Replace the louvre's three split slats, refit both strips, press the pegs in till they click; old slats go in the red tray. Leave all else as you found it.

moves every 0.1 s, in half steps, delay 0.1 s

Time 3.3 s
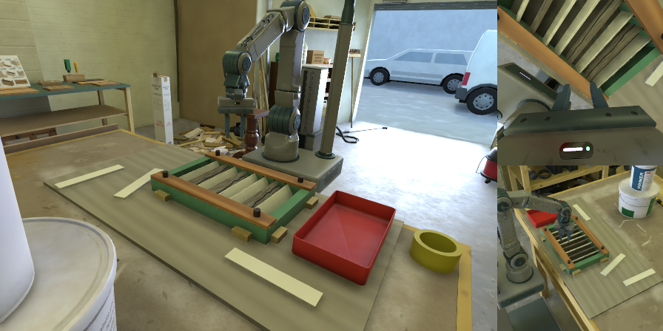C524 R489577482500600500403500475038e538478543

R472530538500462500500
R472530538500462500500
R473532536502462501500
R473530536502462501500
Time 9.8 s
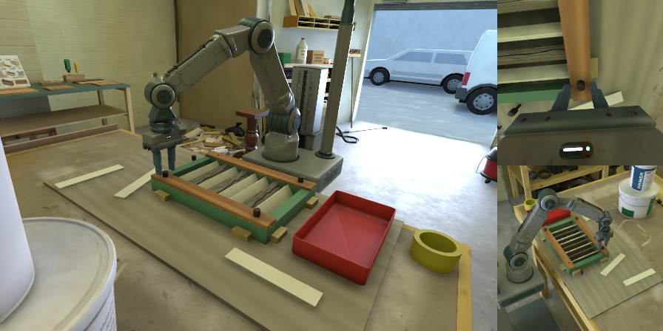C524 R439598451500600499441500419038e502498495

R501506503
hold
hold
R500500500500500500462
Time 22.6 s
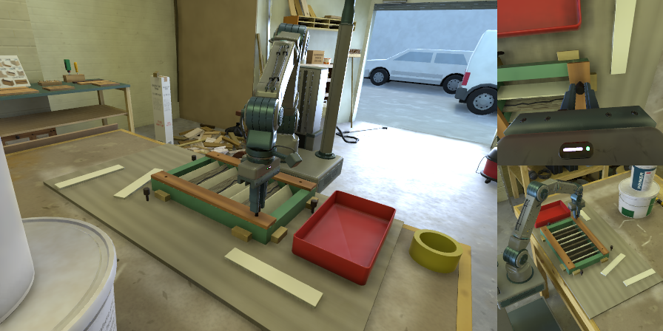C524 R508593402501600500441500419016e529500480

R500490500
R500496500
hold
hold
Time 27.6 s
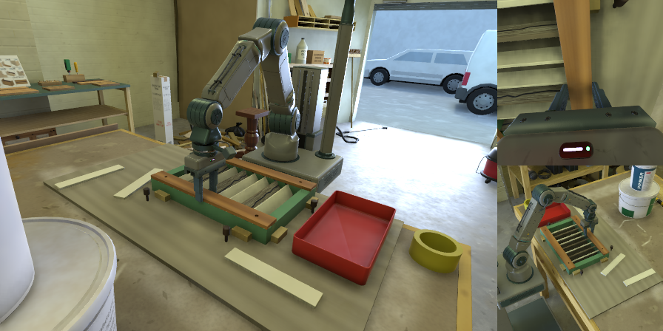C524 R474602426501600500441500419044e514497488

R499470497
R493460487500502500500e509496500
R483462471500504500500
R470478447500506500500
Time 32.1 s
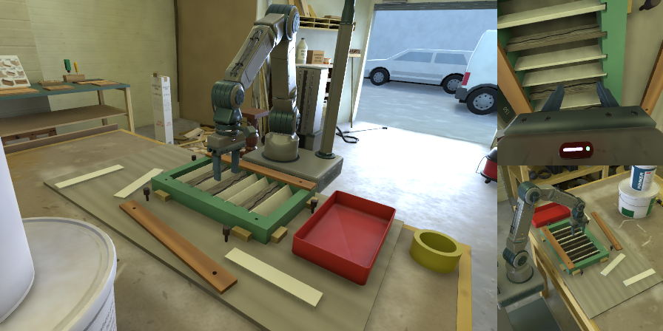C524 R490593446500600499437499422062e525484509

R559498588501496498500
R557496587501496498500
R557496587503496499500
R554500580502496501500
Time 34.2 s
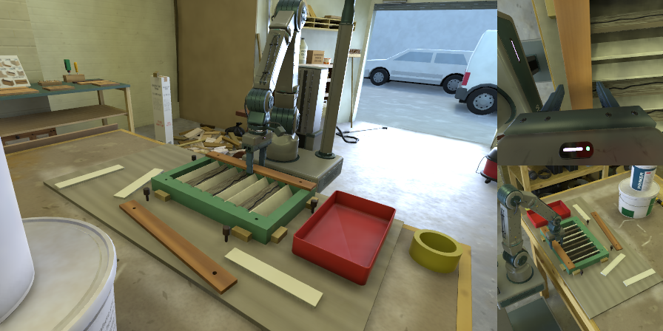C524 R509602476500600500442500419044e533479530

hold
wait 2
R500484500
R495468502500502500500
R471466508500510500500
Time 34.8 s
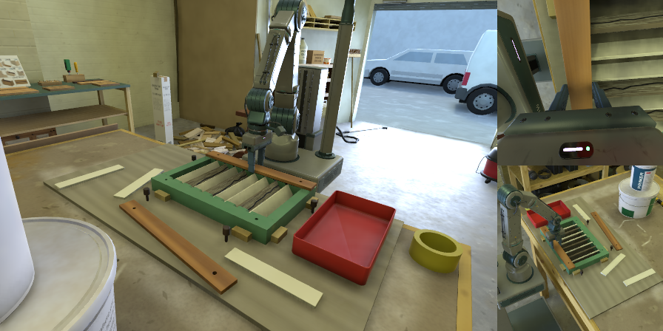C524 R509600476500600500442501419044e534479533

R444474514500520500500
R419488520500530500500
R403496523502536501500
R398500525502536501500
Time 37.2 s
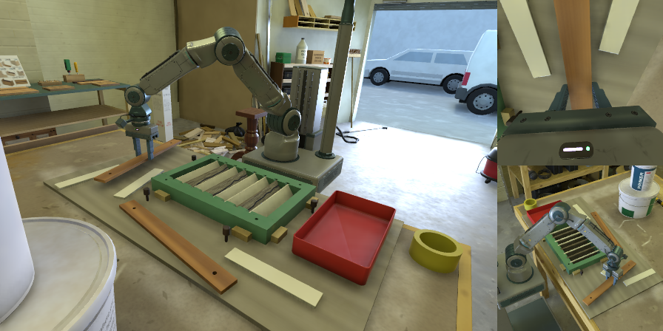C524 R406609501501600500407501536044e481507503

hold
hold
R500498500
R500500500
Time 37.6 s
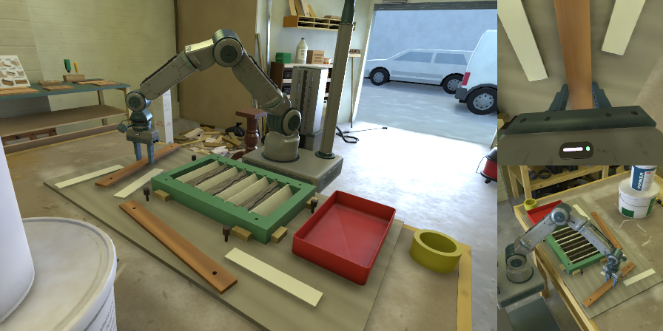C524 R406611501501600500407501536044e481507503

R500504500
R500508500
R500510500
R500508500501500498518
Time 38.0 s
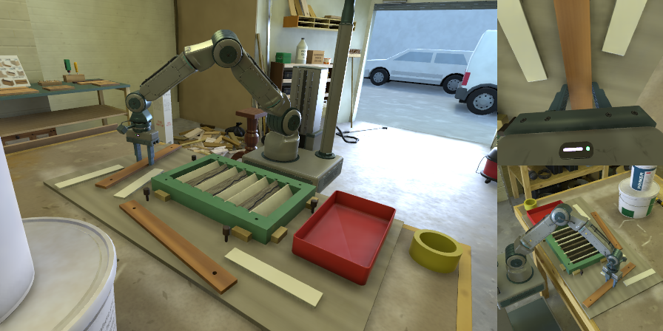C524 R406613501501600500407501536044e480508502

R500504500
R500502500500500500500
hold
hold
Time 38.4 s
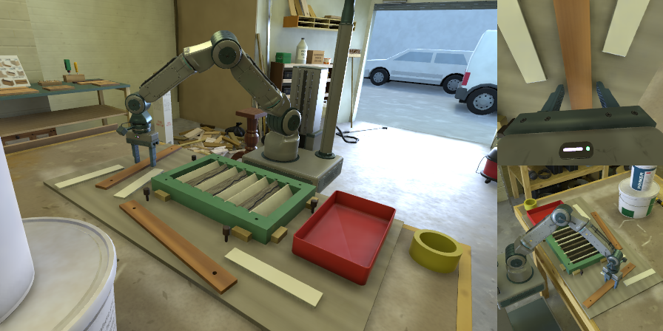C524 R406613501501600500407501536062e479509502

hold
R500484500
R502464501
R503436499
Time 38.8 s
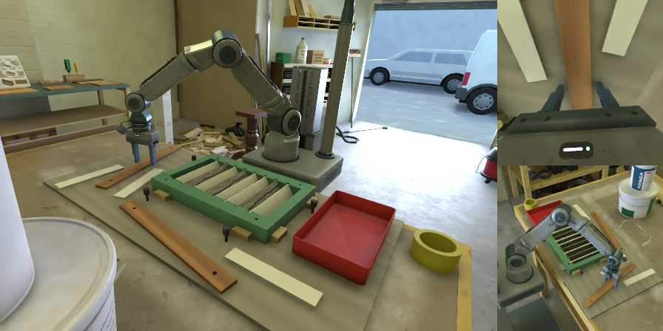C524 R406610501501600500407501536062e481507503

R509422496497502496500
R534436481494504490500e532472507
R561462468490508484460e534474504
R583484454486510479460e533476505
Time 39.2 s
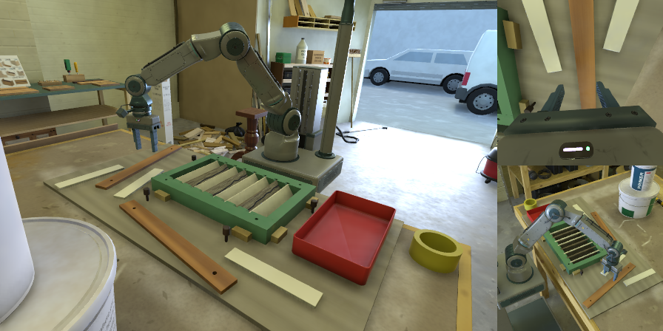C524 R413597497507600496408509539051e488501505

R594494451485512477469
R597498450484512474500
R597498448485512472500
R597498448485512472500
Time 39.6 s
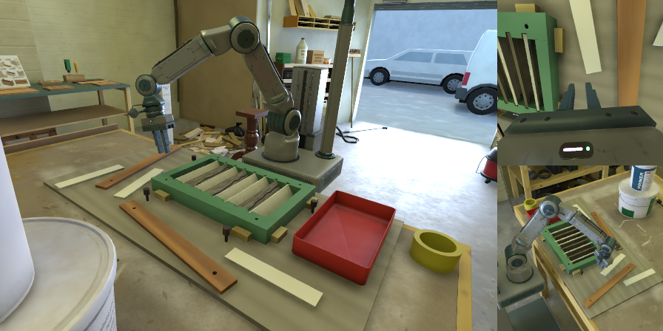C524 R434596487525595483415530544020e494496507

R597496448485512472500
R597496448487512471500
R595498449487512471500
R587508452489510477500
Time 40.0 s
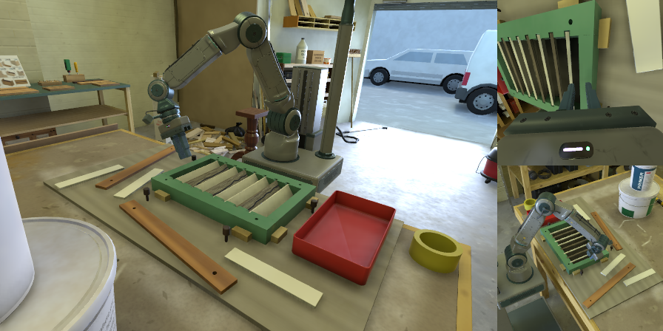C524 R455595475541586471428550548020e499493509

R574520459491506482500e511500487
R555536467495504488500
R538548474
R525544481
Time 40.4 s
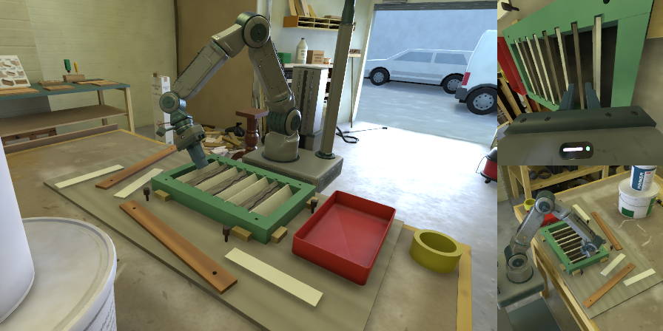C524 R468602468548581466435559548020e500494505

R517530488
R509516496
hold
R500500500
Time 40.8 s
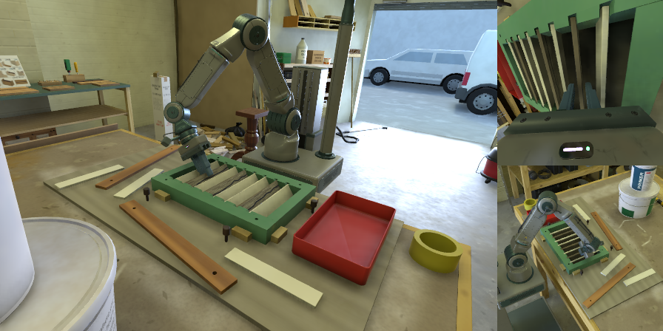C524 R470606466548581466435559548020e499495503

hold
R500498500500500500480
hold
R500500500
hold
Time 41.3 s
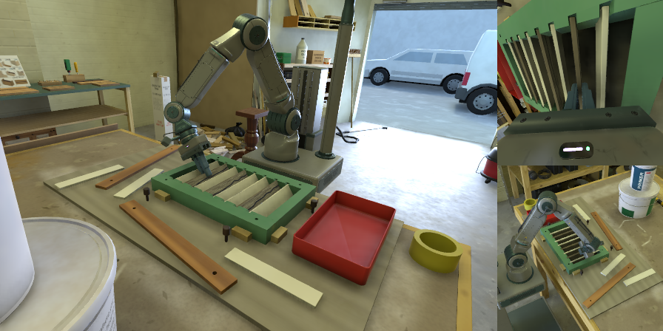C524 R470606466548581466435559548007e499495504

R497498501
R490484506
R483470512
R473452518
R470442521502498501500
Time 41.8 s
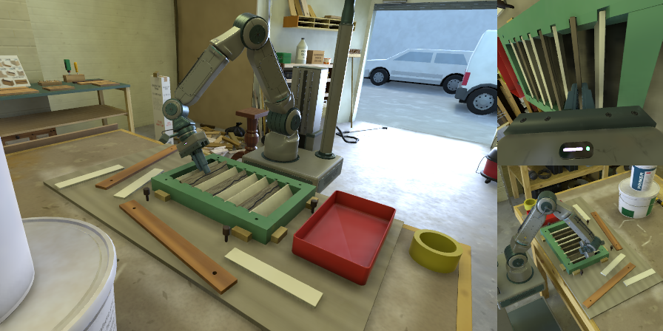C524 R467602468548581466435559548007e500493506

R488448510
R515462492499500502500
R548478466501500503500
R575492448503500504500
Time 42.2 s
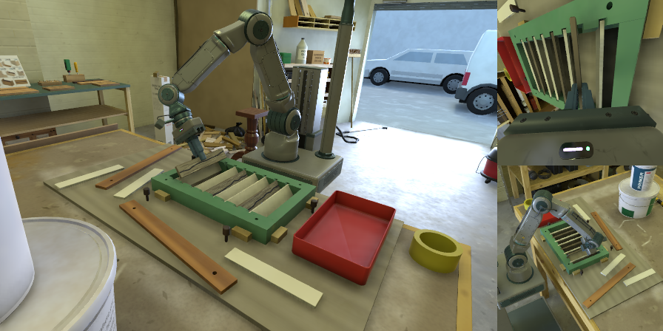C524 R467592468547582467433557548007e506489510

R587498438
R589498437501500503500
R589498437503500504500
R591498438
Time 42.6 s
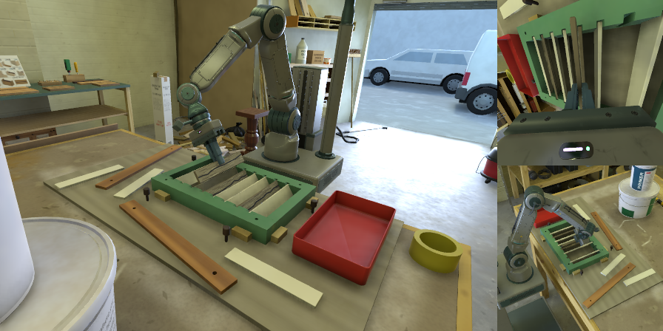C524 R486591455545584469432555549007e516486511

R591498438501500503500
R589496437501500503500
R589496437503500504500
R589498437
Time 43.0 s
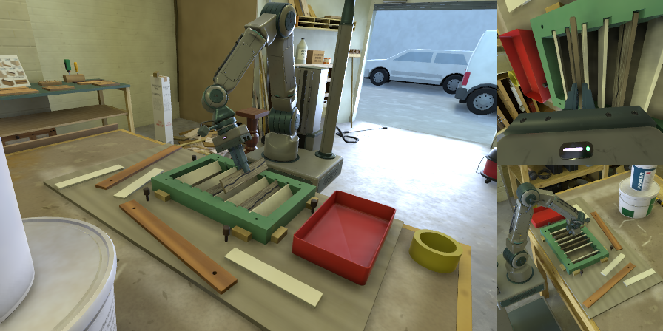C524 R506591442543585470431552550007e524484511

R589498437501500503500
R589498437501500503500
R589498437503500504500e532506476
R589498437e534508472
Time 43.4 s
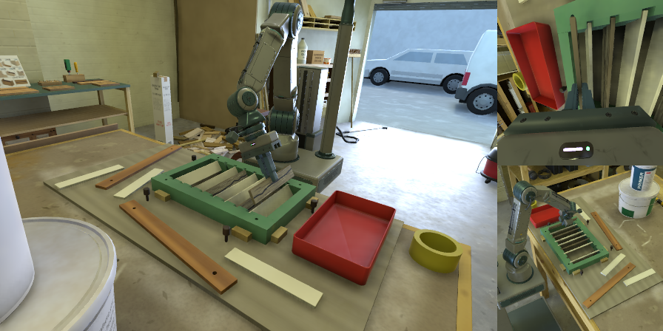C524 R526591429541587472429549551007e530485507

R591498438501500503500e531510469
R589496437501500503500
R589498437503500504500
R589498437
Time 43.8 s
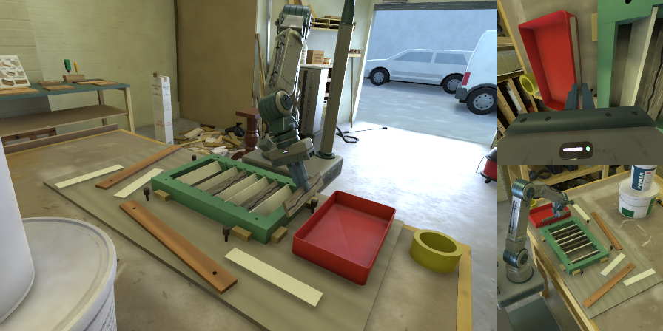C524 R545590415539588474428547552007e537488499

R591498438501500503500
R590496440501500503500
R588498441501500503500
R581500444501500503500
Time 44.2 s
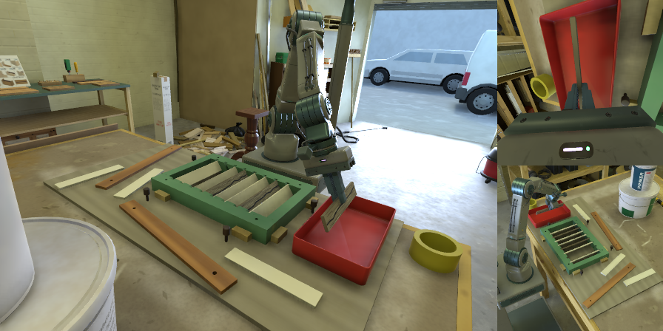C524 R565590402536590476427544553007e545493490

R557508461
R530516479500500500500
R509512491500500500500
hold
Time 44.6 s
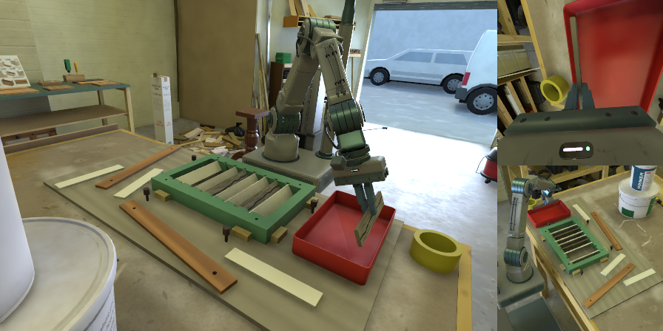C524 R576592395535591476427542553007e549497485

R499498502
hold
hold
R500500500
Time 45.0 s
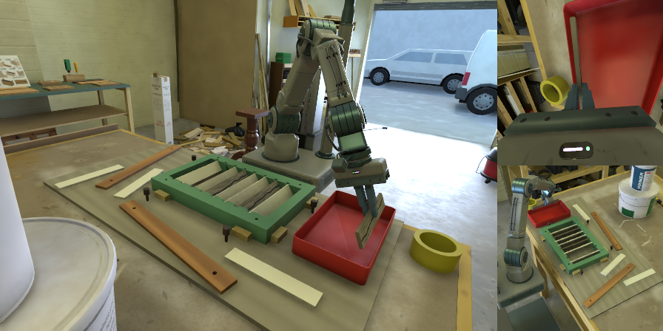C524 R576592394535591476427542553007e549497485

R500508500
R501522503
R501540503
R503558504
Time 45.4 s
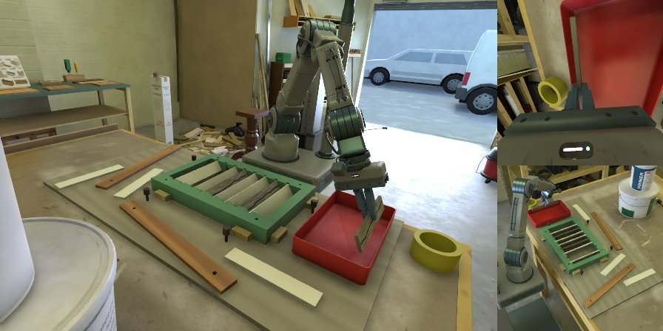C524 R576597395535591476427542553007e549498483

R503558504
R499542502
R499522502500502500515
hold
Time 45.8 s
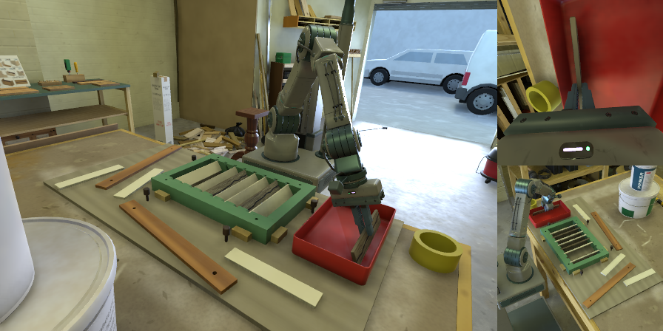C524 R576606395535591476427542553008e549501479

hold
hold
hold
hold
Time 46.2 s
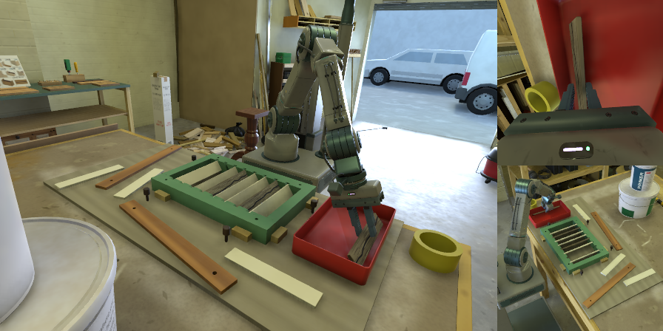C524 R576606395535591476427542554022e549501479

R499480502
R497460501
R489442508
R476438517498500499500
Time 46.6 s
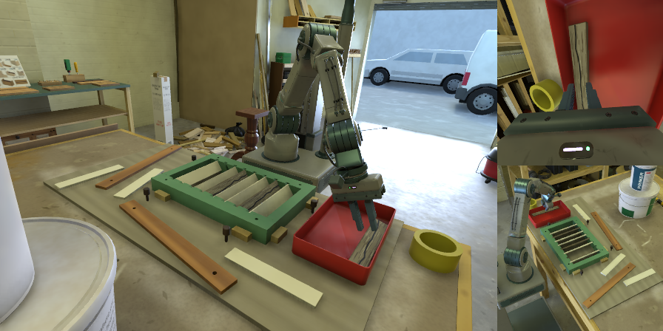C524 R575599396535591476427542553022e548498483

R447458534e477468542
R423484551497500496497e466470541
R411498558498500495497
R409500562498500495500
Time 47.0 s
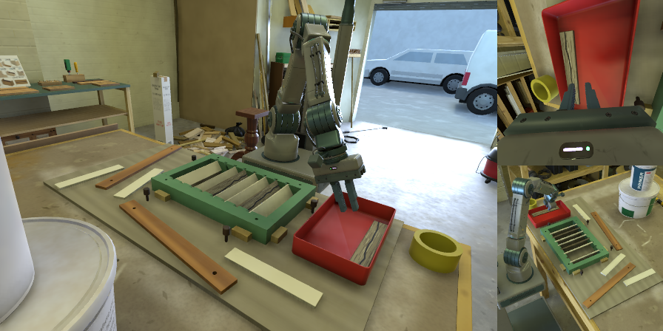C524 R561593405537589474428545553019e541491492

R409500562497500496500
R409500562497498496500
R409502562497498496500
R409502562499500497500
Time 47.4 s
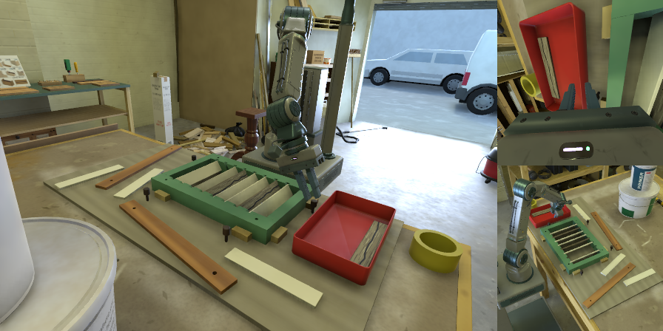C524 R541594419540587472429549551019e532487501

R409500562499500497500
R409500562497500496500
R409502562498500495500
R409502562498500495500
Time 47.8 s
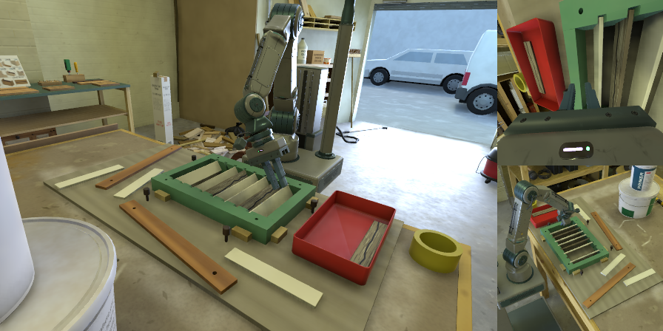C524 R521594432543585470431552550019e526485507

R409502562
R411502563499500497500e476502508
R409500562497500496500e472504502
R410502560497500496500
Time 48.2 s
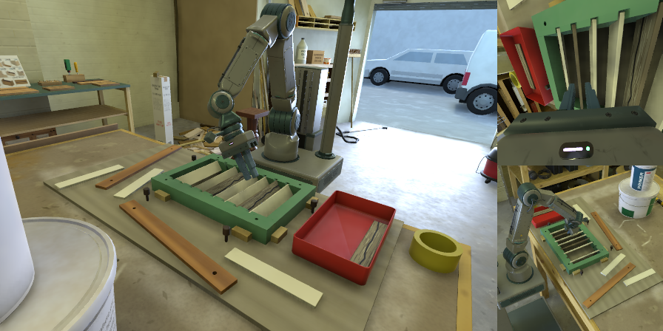C524 R501594445545583468432555549019e519485510

R410502560497500496500
R415504558497500496500
R436510544499500497500
R465520525
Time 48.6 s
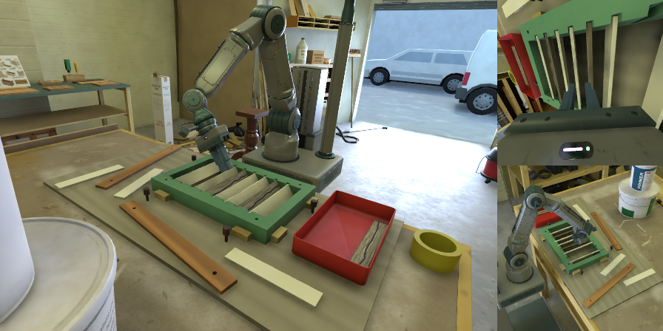C524 R484595457547581466434558548019e511488509

R498536499
R521548484500500500500
R525546481
R521534486
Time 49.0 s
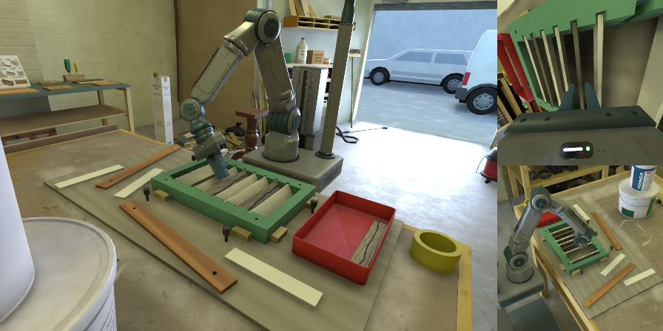C524 R486604455548581467434558547019e507491504

R510518494
hold
hold
hold
R500498500500500500481
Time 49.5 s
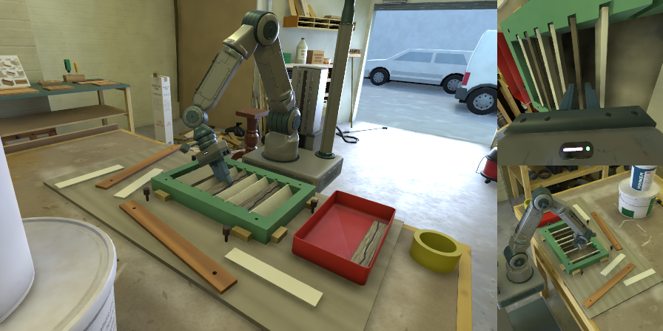C524 R487606454548581467434558548019e507491503

hold
hold
hold
R496494503
R489480508
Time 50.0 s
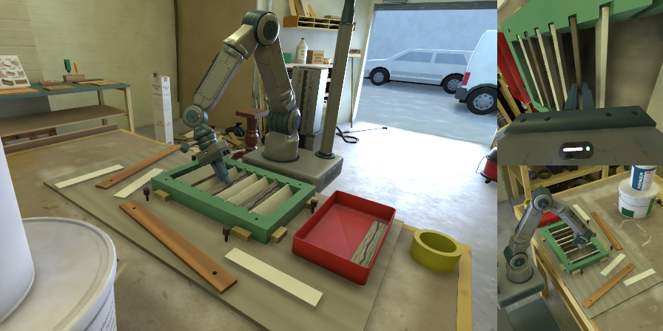C524 R487606454548581467434558548007e507491504

R479464514
R471448521
R476444517
R495452506
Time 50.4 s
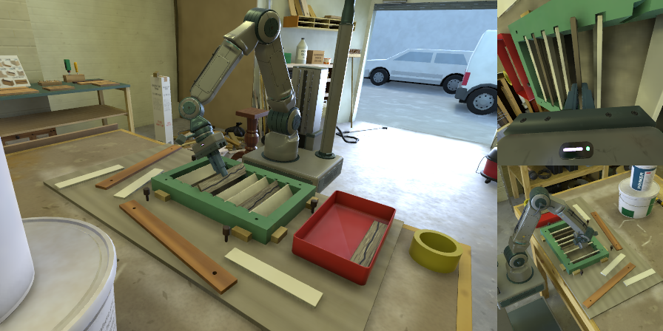C524 R482597458547581466434558548007e509488509

R521468484502500501500
R555484462503500504500
R575496448503500504500
R585498442503500504500
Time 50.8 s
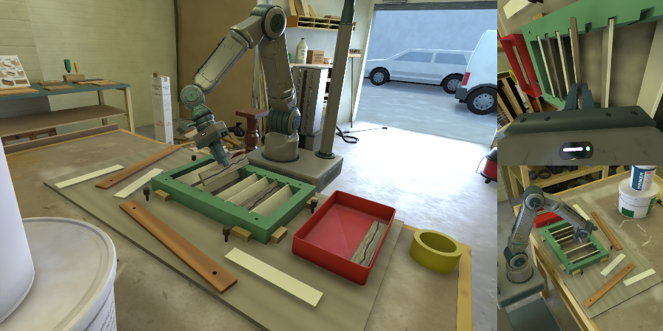C524 R489591453546583468433556548007e516485511

R585498442503500504500
R585496442503500504500
R585496442501500503500
R586498440501500503500
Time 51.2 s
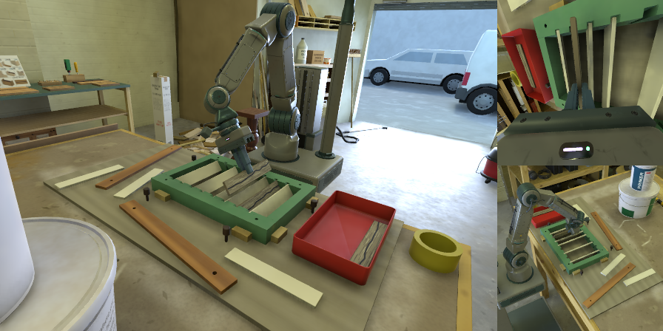C524 R508591441544585470431553550007e523484511

R585498442503500504500
R585498442503500504500
R585496442503500504500
R585498442502500505500e533508474
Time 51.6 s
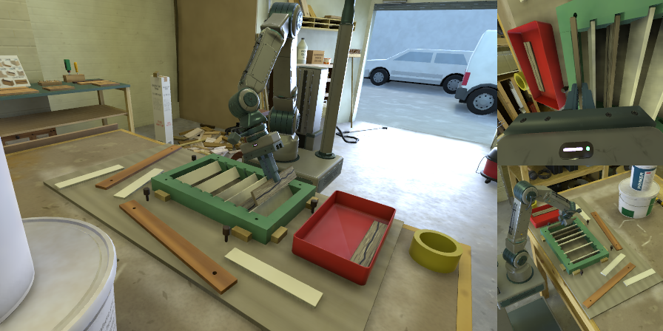C524 R527591428541587472430550551007e528485507

R585498442502500505500
R588496441
R585496442501500503500
R585498442503500504500
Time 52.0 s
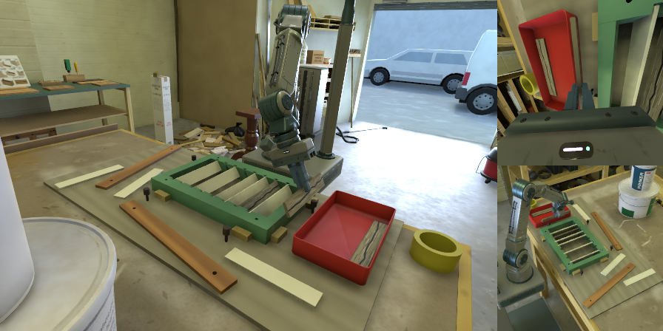C524 R546590415539588474428547552007e535488500

R584498444503500504500
R581498444503500504500
R564502456501500503500
R540512473
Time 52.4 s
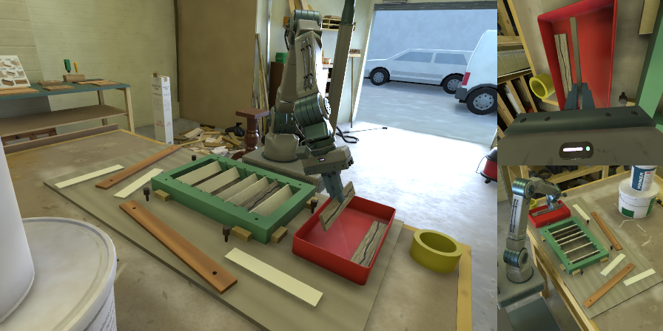C524 R563590403536590476427543553007e543492491

R517514488
R504508497500500500500
hold
hold
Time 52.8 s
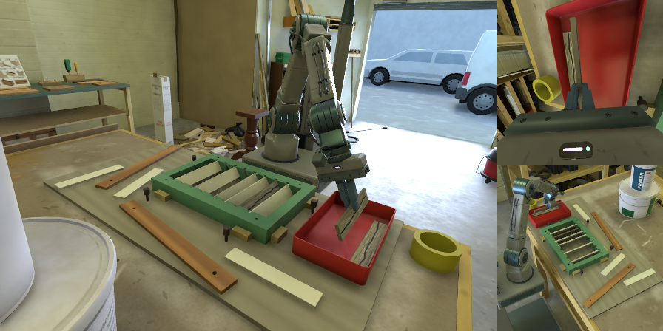C524 R567592401535590476427543553007e544493489

hold
hold
R501514503
R501530503
R502550501
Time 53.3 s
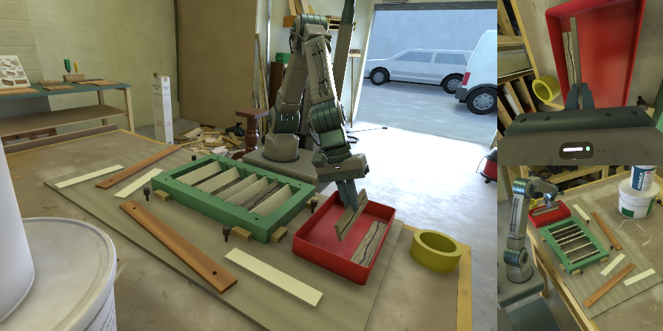C524 R567594401535590476427543553007e543494488

R501560503
R501550503
R499530502500500500515
R500512500
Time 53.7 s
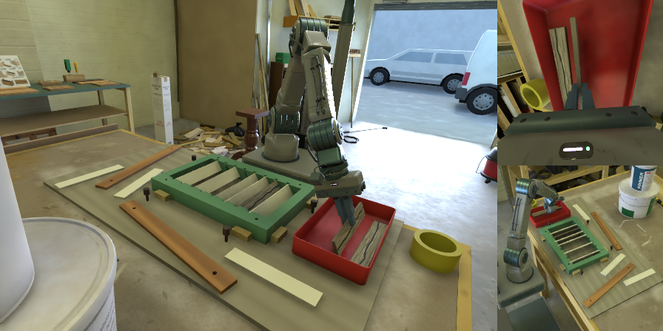C524 R567605401536590476427543553007e543498483

hold
hold
hold
hold
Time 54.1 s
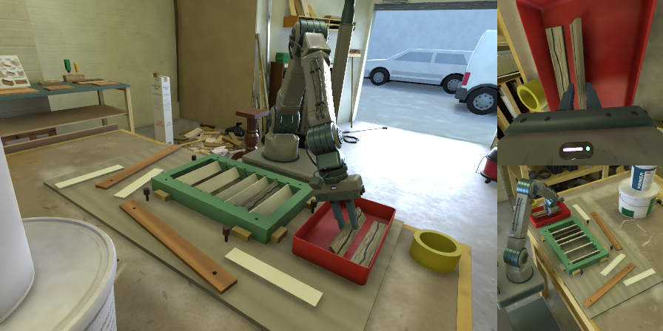C524 R567606401535590476427543553022e543498483

hold
R499482502
R499464502
R493444505
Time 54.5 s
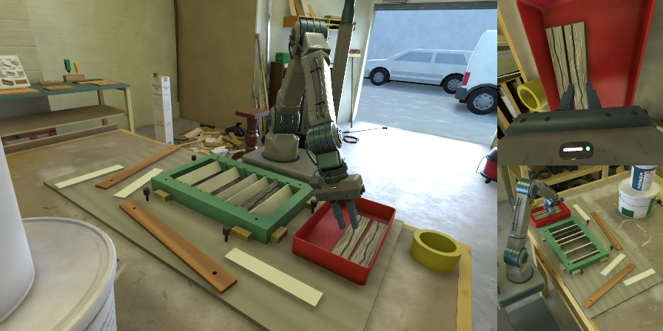C524 R567604401535590476427543553022e543496485

R480438513
R454456529497500496500e484472541
R428482545496500496497
R417498555496500494500
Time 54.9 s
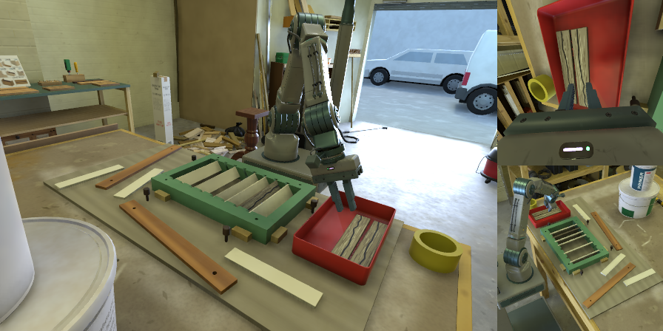C524 R560593406537590475427545552022e539490494

R413502557498500495500
R412502559498500495500
R411502558496500494500
R412502556496500496500
